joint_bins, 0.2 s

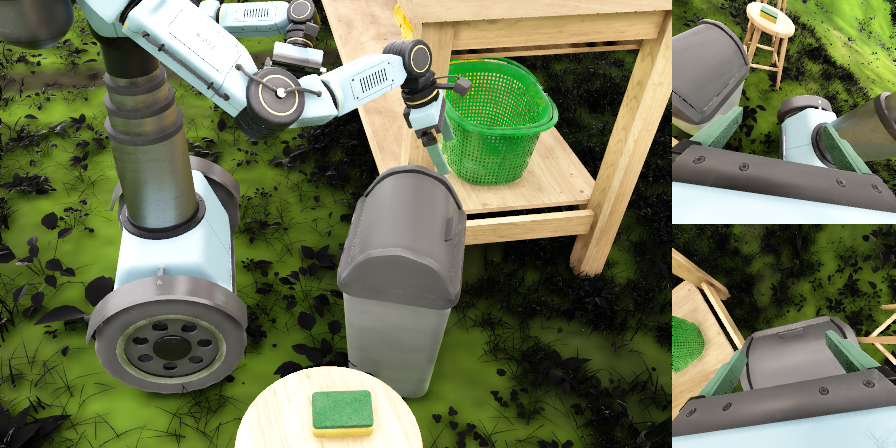R joints 45 21 -49 71 -157 77 56, 599 -218 638, 42 -16 -90, -35 -94 0, 110. L joints 6 14 -17 95 72 -93 109, 318 58 622, -24 -80 -55, -97 16 19, 110. Torso joints 141. Camera 222 -1238 1360, 12 75 -65, 99 -15 1

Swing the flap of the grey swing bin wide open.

128 128 128 128 128 128 128 255 128 128 128 129 128 128 128 255 113
